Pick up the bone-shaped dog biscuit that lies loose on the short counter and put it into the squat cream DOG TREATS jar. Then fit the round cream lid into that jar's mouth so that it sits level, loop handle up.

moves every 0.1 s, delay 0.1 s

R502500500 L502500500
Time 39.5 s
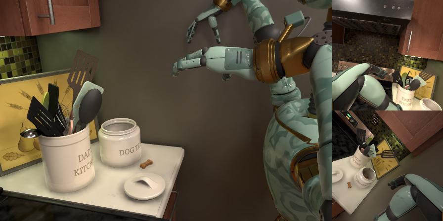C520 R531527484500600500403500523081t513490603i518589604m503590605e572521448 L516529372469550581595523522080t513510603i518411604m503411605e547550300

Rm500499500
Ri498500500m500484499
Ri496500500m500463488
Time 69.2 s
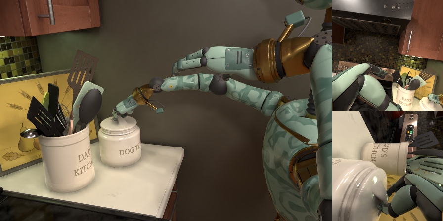C520 R454597482456573553421497439003t512527604i513547605m506537554e545562470 L516529372469550581595523522080t513510603i518411604m503411605e547550300

Rt503510497m500500499
R503502500t502508498i501493498
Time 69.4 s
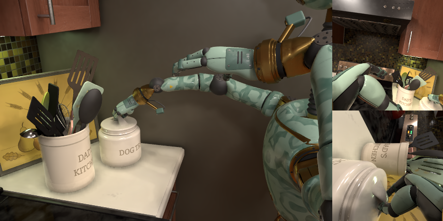C520 R454597482456573553421497439003t512527604i513547605m506537554e545562470 L516529372469550581595523522080t513510603i518411604m503411605e547550300

Rt501503499i500498499m500501500
Rt500499500i500501500m500500501
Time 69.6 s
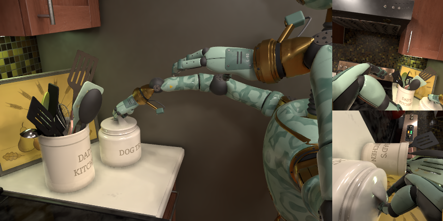C520 R454597482456573553421497439003t512527604i513547605m506538553e545562470 L516529372469550581595523522080t513510603i518411604m503411605e547550300

Rt500498500i500502500
Rt500496500i499503500
Rt500495500i499505500
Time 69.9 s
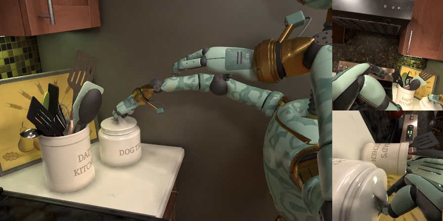C520 R454597482456573553421497439006t512525604i513549605m506538554e545562469 L516529372469550581595523522080t513510603i518411604m503411605e547550300

Rt501486500i500517500m500500502
Rt501480500i499526499m500498504
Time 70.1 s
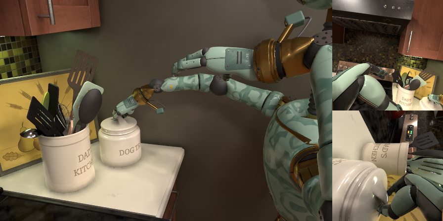C520 R454597482456573553421497439009t511522604i513550605m506538554e545562469 L516529372469550581595523522080t513510603i518411604m503411605e547550300

Rt501485500i500526498m500498504
Rt501490500i500512499m499500505
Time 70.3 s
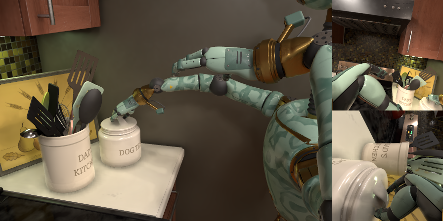C520 R454597482456573553421497439029t511510604i513568605m506536557e545562469 L516529372469550581595523522080t513510603i518411604m503411605e547550300

Rt502495500i500499501m499501505
R504500499i500494502
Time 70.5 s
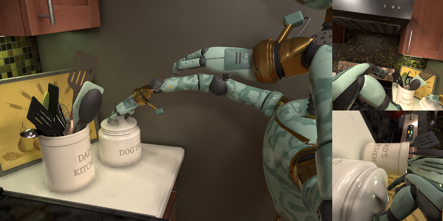C520 R454598482456573553421497439038t512505604i513576604m505536559e545562469 L516529372469550581595523522080t513510603i518411604m503411605e547550300

R504498499i500495501m500500502
R504491499t502500500
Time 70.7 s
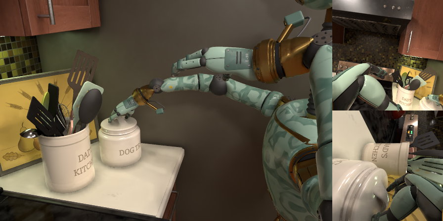C520 R454598482456573553421497439039t512503604i513571605m505537562e545562470 L516529372469550581595523522080t513510603i518411604m503411605e547550300

R505482497t500504500
R510473492t499506500
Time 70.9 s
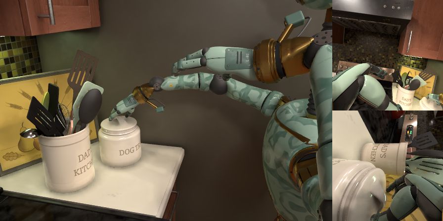C520 R454595482456573553421497439038t514503604i513570605m505537562e546562470 L516529372469550581595523522080t513510603i518411604m503411605e547550300

R517469486
R523473481
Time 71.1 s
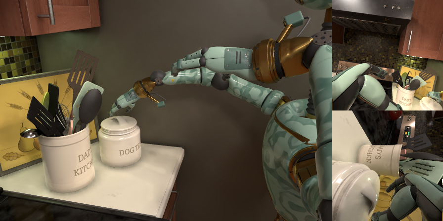C520 R456589480456573553421497439034t513507604i513570605m505537562e547558470 L516529373469550581595523522080t513510603i518411604m503411605e547550300

R526480479
R522487482
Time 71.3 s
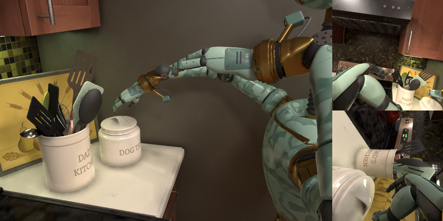C520 R461583475456573553421497439032t512508604i513570605m505537562e552551472 L516529372469550581595523522080t513510603i518411604m503411605e547550300

R516492488
R509497494
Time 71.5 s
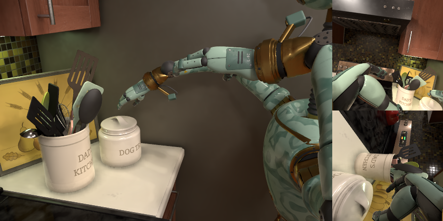C520 R465580472456572553421496439032t512508604i513570605m505537562e556546472 L517529372469550581595524522080t513510603i518411604m503411605e547550300

hold
hold
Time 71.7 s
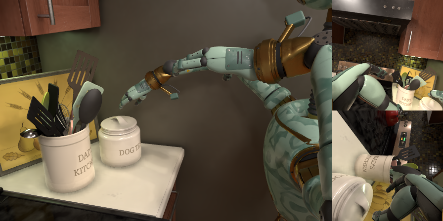C520 R467580471456573553421497439032t512508604i513570605m505537562e557545473 L516529372469550581595523522080t513510603i518411604m503411605e547550300

hold
hold
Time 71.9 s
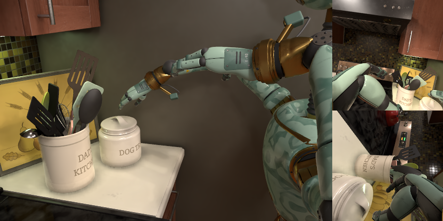C520 R466580471456573553421497439032t512508604i513570605m505537562e557545473 L516529372469550581595523522080t513510603i518411604m503411605e547550300

hold
R502500499
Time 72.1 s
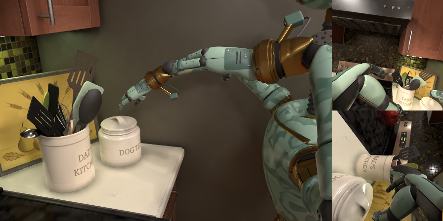C520 R466580471456573553421497439032t512508604i513570605m505537562e557545473 L516529372469550581595523522080t513510603i518411604m503411605e547550300

R501501500
hold
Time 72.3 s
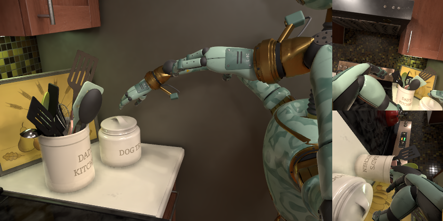C520 R466580471456573553421497439032t512508604i513570605m505537562e557545473 L516529372469550581595523522080t513510603i518411604m503411605e547550300

R501500500
hold
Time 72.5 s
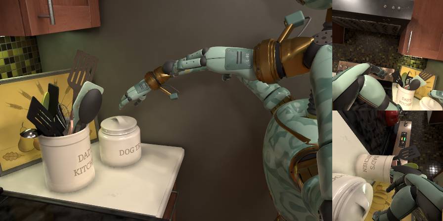C520 R466580471456573553421497439032t512508604i513570605m505537562e557545473 L516529372469550581595523522080t513510603i518411604m503411605e547550300

hold
hold
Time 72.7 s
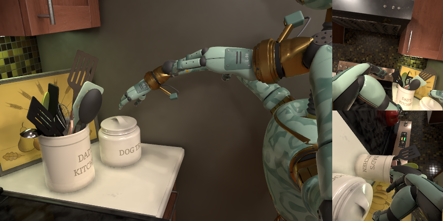C520 R466580471456573553421497439032t512508604i513570605m505537562e557545472 L516529372469550581595523522080t513510603i518411604m503411605e547550300

hold
hold
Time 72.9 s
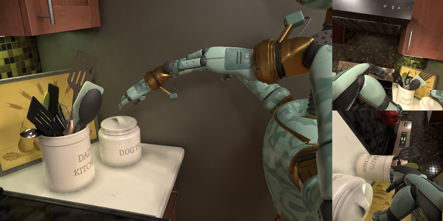C520 R466580471456573553421497439032t512508604i513570605m505537562e557545472 L516529372469550581595523522080t513510603i518411604m503411605e547550300

hold
hold
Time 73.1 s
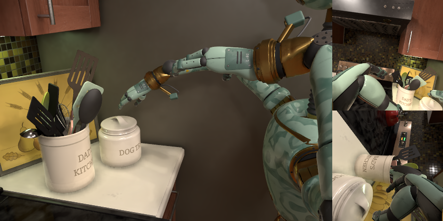C520 R466580471456573553421497439032t512508604i513570605m505537562e557545472 L516529372469550581595523522080t513510603i518411604m503411605e547550300

hold
hold
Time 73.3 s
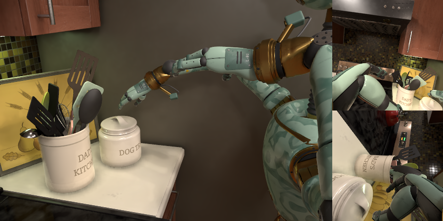C520 R466580471456573553421497439032t512508604i513570605m505537562e557545472 L516529372469550581595523522080t513510603i518411604m503411605e547550300

done
